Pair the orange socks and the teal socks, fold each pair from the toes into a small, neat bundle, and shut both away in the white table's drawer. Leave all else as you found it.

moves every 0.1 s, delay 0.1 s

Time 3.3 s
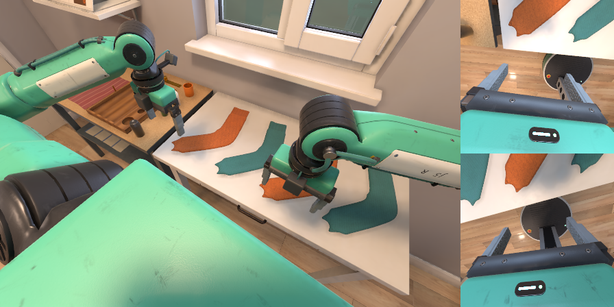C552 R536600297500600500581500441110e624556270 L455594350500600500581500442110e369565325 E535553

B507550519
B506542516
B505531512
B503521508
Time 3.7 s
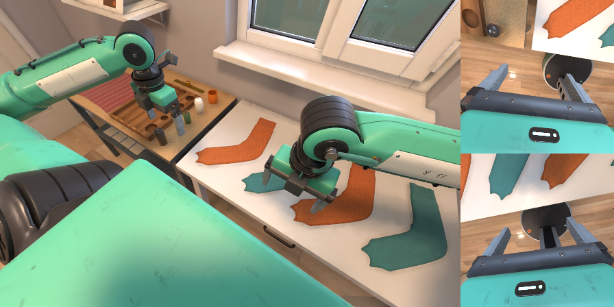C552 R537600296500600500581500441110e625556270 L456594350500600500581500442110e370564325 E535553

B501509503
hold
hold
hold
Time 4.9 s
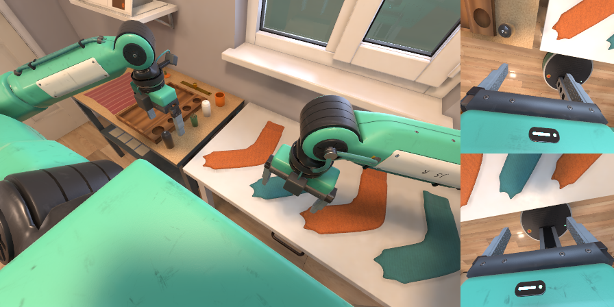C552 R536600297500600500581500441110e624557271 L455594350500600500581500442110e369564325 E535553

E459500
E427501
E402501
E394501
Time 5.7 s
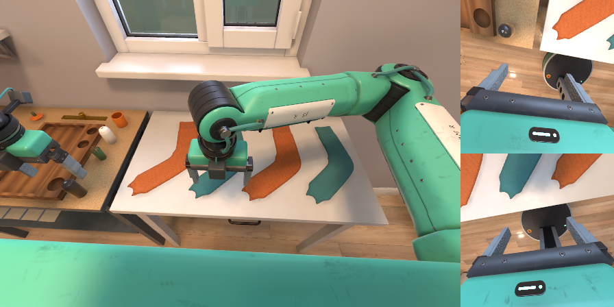C553 R495600306500600500600500495110e583556332 L398594306500600500600500496110e340564238 E502553

hold
hold
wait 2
R487507521504497500492 L506508506501505499492
R474514543509495501484 L510516513503511498484
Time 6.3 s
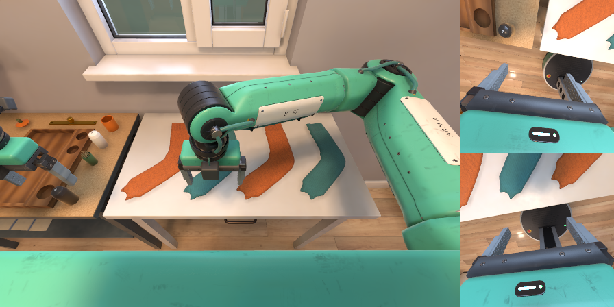C553 R493600306500600500600500498110e580556334 L396594303500600500600500499110e339564233 E500553

R469517551510494501500 L511519516504512497500
R469517551510493501491 L512519516504512497491
R469516550511493501500 L512519515504512498500
R469516551511493502492 L512519515504513498492
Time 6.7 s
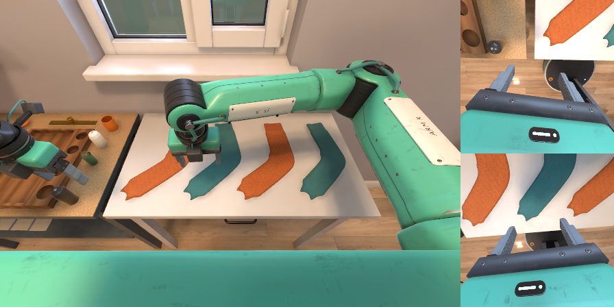C553 R480607326499599513600500507085e572557335 L400602309504600504598497482085e339560236 E500553

R469516551511494502500 L512519515503513497500
R469516551511494502492 L512518516503512497492
R469516550511493501500 L512518515504512497500
R469516551512493501491 L512519515504512497491
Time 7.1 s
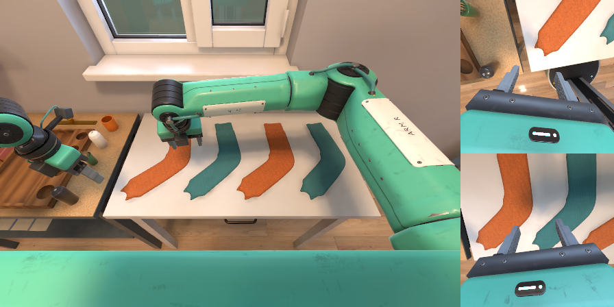C553 R467614350496596528599500516069e562558335 L405611317509599507593494463069e339554243 E500553

R469516550511493502500 L512519515504512497500
R468516551511493502492 L512518516504512497492
R469516551511494502500 L511518516504512497500
R468516551511494502492 L511519516504512497492e507479527
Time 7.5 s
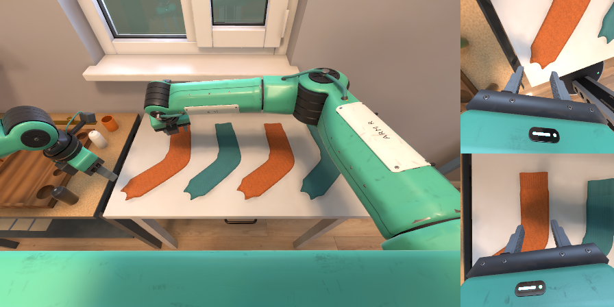C553 R453622372491591541596497526052e549561334 L410620324515598510584493446052e340547251 E500553

R468516551511493502500 L512519515504512497500e509476530
R471514546511493501500 L511517514504511498500e510479529
R483507528508496501500 L507510508502507499500e506488518
R495501508 Le502496506
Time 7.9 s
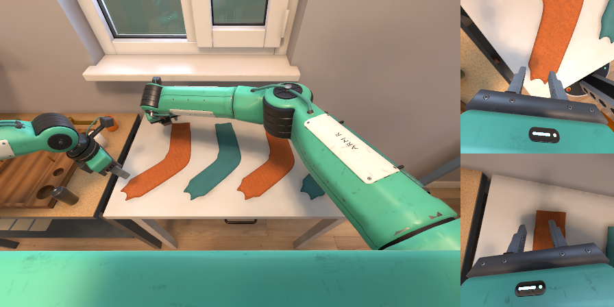C553 R440630395486583553594493534044e532567329 L415629331520597512572493431044e344537264 E500553

hold
hold
hold
hold
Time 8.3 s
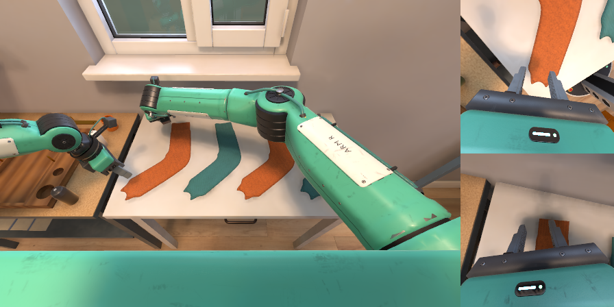C553 R438630397485582556593493535044e530567328 L415630332521597512571493430044e345536265 E500553

hold
L501498499
hold
hold
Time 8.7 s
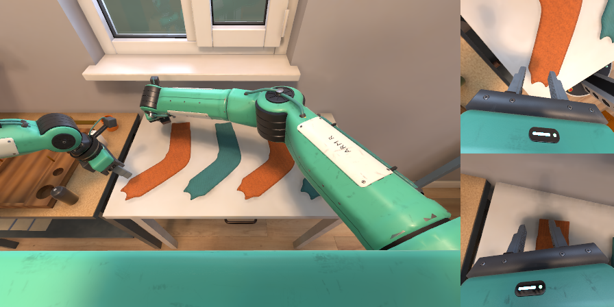C553 R438630397485582556593493535044e530568328 L415630332521597512571493430044e345536265 E500553

hold
R501508503 L501508501e505494512
R501517507 L502518503e508488520
R502520508 L503521505e510491524
R503520508 L503521505500500499500e511492524
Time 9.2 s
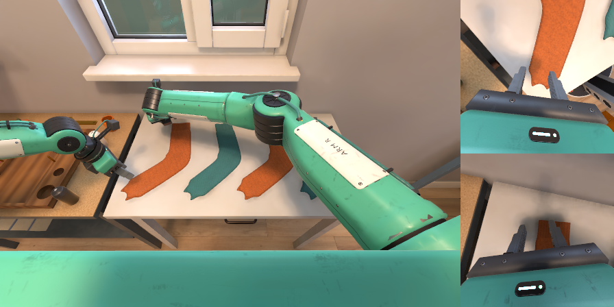C553 R438634399485582556593493535044e528570327 L416634333521597512571493430044e347534270 E500553

R502519507500499500500 L503521504e514490527
R502518506 L503519504e515491527
R502510504 L502511503e509495517
Le503499507
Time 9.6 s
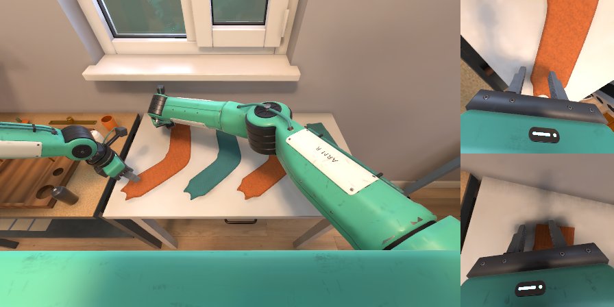C553 R439643403485582555593493536044e525575324 L417643335522597512571492430044e353530280 E500553

hold
hold
hold
hold
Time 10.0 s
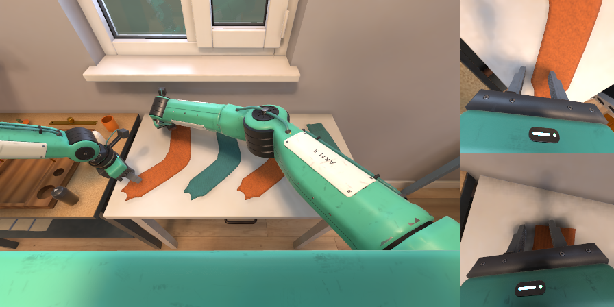C553 R439644403485582555593493536044e524576324 L417645336522597512571492430044e353530282 E500553

R502498498
L502498499
R502497498
hold
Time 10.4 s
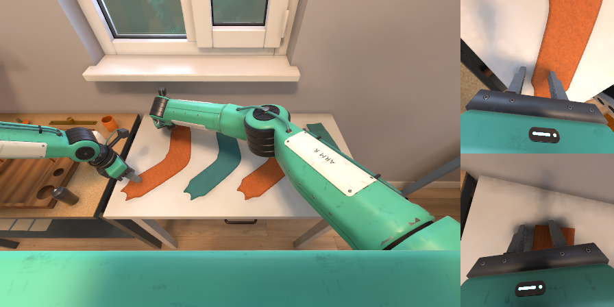C553 R439644403485582555593493536044e524576324 L417645336522597512571492430044e353530282 E500553

hold
R501499499
hold
R501500499 L501500499
R501502499 L501501499
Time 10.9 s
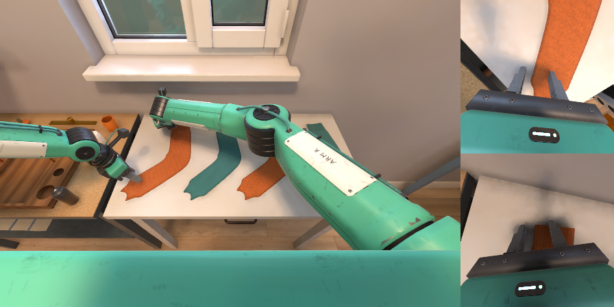C553 R439644403485582555593493536044e524576324 L417645336522597512571492430044e353530282 E500553

R501502498 L500502499
R501502498 L500502499
L501502498
R502502499 L501502499
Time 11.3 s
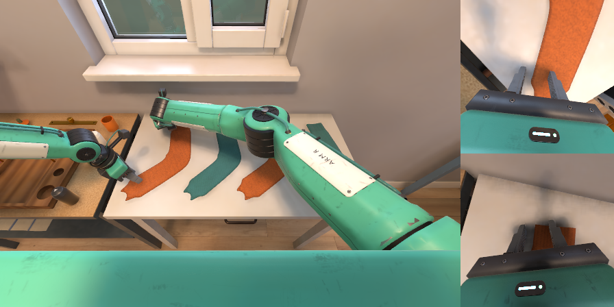C553 R439645403485582556593493536044e524577324 L417646336522597512571492430044e353530282 E500553

hold
L501502500
R502503499
hold
hold
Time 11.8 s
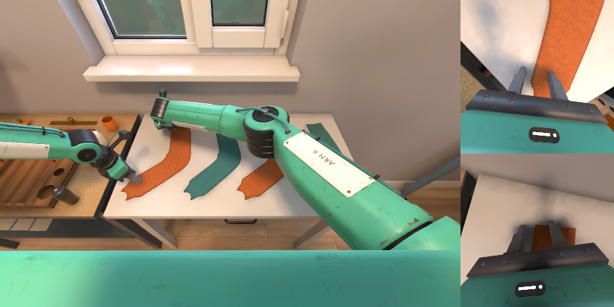C553 R439645404484581556593493536044e524577324 L417647336522597512571493430044e354530283 E500553

R503503499500500500491 L501502498500500500491
R505503499 L503502497
R507502500499500499487 L504501495500500499482
R510502501 L506501493
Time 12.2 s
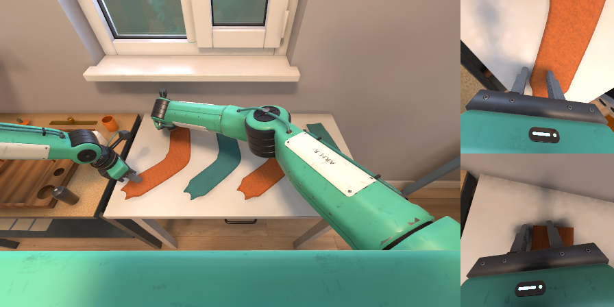C553 R439645403483581556593494536036e525577325 L417647336521597513571494430036e354530283 E500553

R510502501500501499490 L506501494499501500490
R509502500 L506501494
R507502499500500500493 L504501495499500500493
R507502500 L503501494
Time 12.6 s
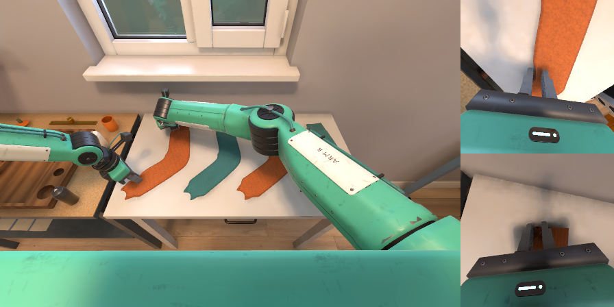C553 R442645403484581556593493536017e527577326 L419647334521597512570493429016e354530284 E500553

R507503500499500500495 L503502495500500500495
R507503500499500500495 L504502495
R506502500 L504502495
hold
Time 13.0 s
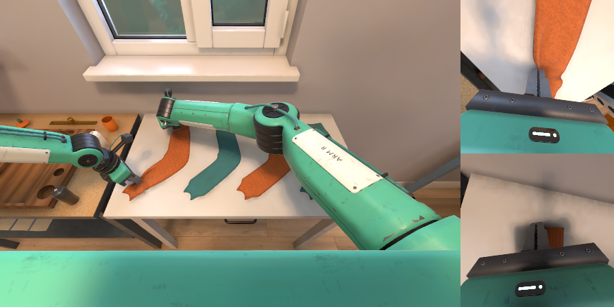C553 R444645404484581556593494536003e530577327 L420647332522597512570493429003e354530284 E500553

L501501498
hold
hold
hold
R503487494 L502485497
